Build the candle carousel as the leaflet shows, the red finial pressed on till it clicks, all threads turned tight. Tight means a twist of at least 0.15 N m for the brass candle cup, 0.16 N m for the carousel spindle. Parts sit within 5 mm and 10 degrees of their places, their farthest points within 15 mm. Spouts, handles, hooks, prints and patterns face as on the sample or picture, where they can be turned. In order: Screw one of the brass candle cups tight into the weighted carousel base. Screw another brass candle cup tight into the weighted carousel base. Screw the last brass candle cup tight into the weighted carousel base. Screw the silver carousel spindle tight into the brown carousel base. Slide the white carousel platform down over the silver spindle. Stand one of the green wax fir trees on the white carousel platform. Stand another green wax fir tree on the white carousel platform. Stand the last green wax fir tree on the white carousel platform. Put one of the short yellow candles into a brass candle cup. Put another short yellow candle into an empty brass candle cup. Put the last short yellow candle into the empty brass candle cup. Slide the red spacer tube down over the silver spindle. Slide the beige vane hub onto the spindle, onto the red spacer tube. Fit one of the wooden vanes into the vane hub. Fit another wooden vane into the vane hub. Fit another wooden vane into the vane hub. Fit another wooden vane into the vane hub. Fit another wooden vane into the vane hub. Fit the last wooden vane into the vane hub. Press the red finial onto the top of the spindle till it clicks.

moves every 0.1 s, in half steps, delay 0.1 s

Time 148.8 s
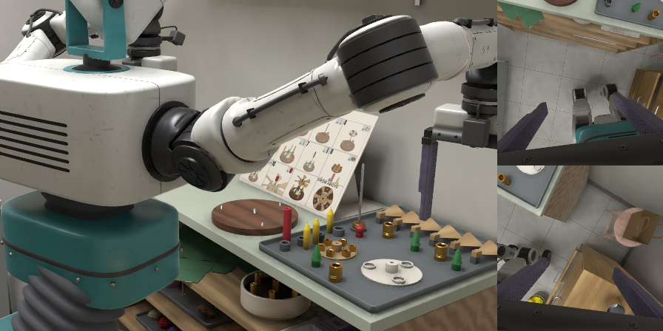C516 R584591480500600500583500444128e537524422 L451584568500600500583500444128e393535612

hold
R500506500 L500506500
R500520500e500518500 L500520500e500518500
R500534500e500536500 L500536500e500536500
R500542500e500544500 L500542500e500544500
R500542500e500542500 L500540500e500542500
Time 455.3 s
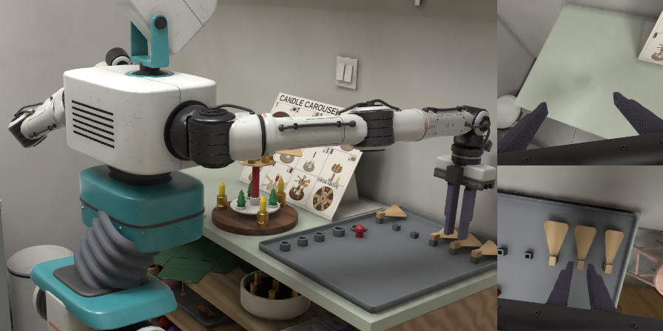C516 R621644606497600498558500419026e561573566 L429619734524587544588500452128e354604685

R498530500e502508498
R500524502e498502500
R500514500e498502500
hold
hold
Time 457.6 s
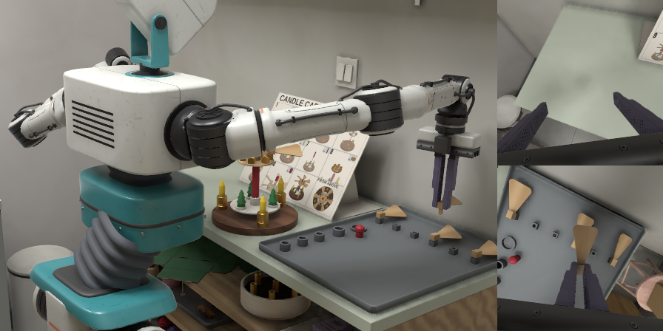C516 R610627610498600497584500445012e562562556 L429619734524587544588500452128e354604685

R410476533500418500500e498480474
R410476533500416502500e497484484
R410476533500416504500e496484494
R410476535500418504500
R410476533500418502500
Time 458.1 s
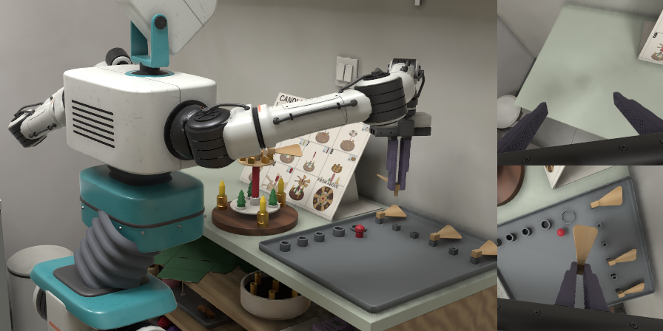C516 R583619620501600497595500530012e561555550 L429619734524587544588500452128e354604685

R412476533502416502500
R412476533502416502500
R412476533500418502500e493484524
R410476533500418502500e492482531
R410476533500418502500e490484537
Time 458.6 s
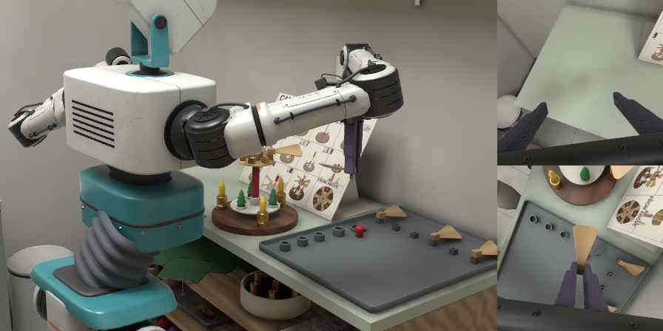C516 R558612630502600499544500590012e560552555 L429619734524587544588500452128e354604685

R412476533500418502500
R412474533500418502500
R410476533500416502500
R410476533500416502500e481486551
R412476533500418502500e477484553
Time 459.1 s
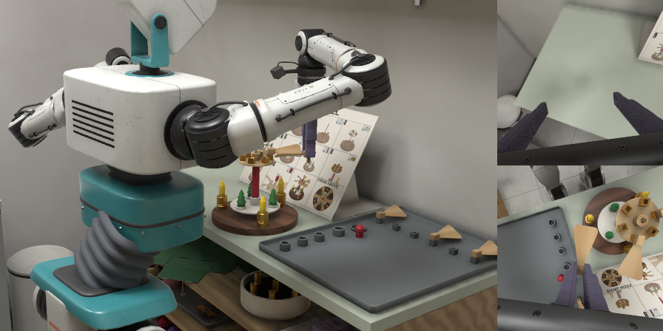C516 R533605639501600500466500594012e556548568 L429619734524587544588500452128e354604685

R412474533500418500500e473488558
R410476533500418502500e470492560
R412478533500418502500e466494560
R424494529500428502500e469502556
R435514524500440500500e475510546
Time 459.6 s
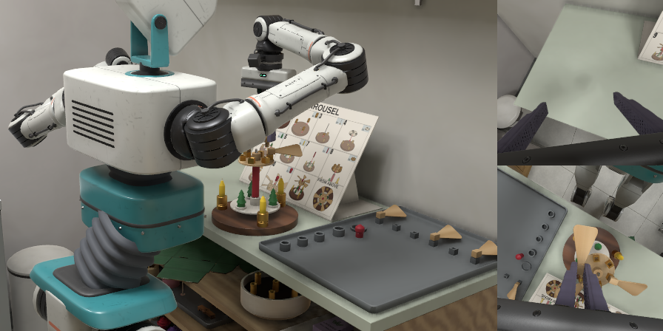C516 R511600647501600500413500549012e549546582 L429619734524587544588500452128e354604685

R463528514500464500500
R488532505500488502500
R500520500
hold
hold
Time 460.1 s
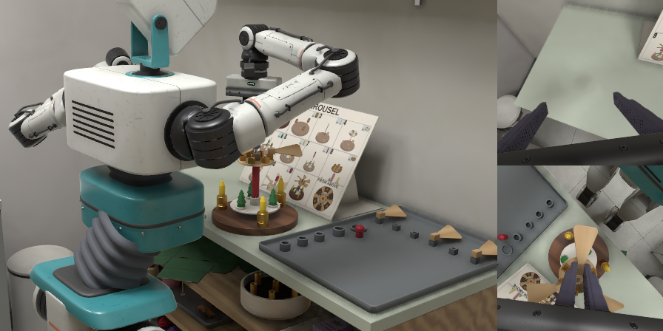C516 R504606650500600500404500529012e546550588 L429619734524587544588500452128e354604685

R498508500500504498500
R498514500500508496500
R498514500
R498512500
R500510498504502500500
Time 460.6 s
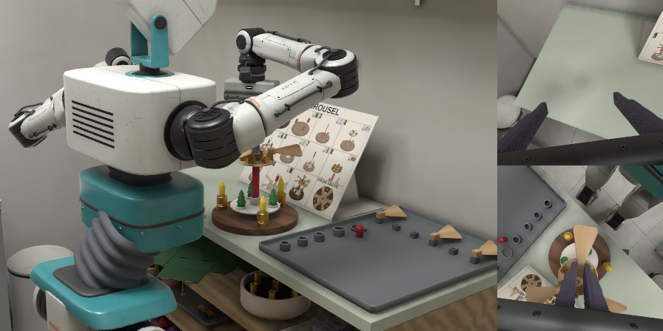C516 R504608650502600500405501532012e546550589 L428619734524587544588500452128e354605685

R500506498508500498500
R500506498508500498500
R500508500506500498500
R500514500504500498500
R502522502
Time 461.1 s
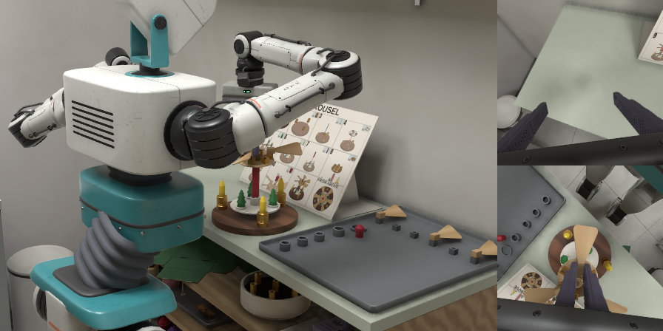C516 R503610649504600507405502532012e548551587 L428619734524587544588500452128e354604685

R502526502
R502526502
R502524502
hold
hold
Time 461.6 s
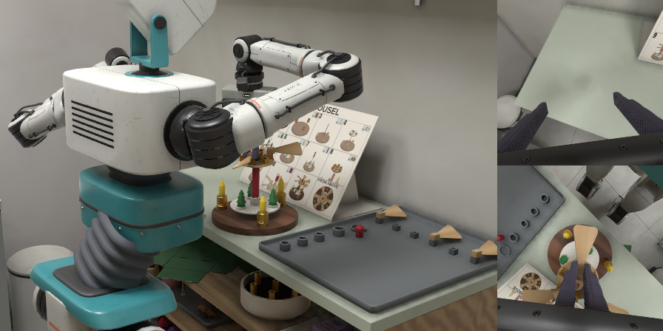C516 R503612650504600507405501533012e548552587 L428619734524586544588500452128e354605685

hold
R502522502500500500500
R502524502
R502522502
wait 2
R502524502
R502528502498500502500
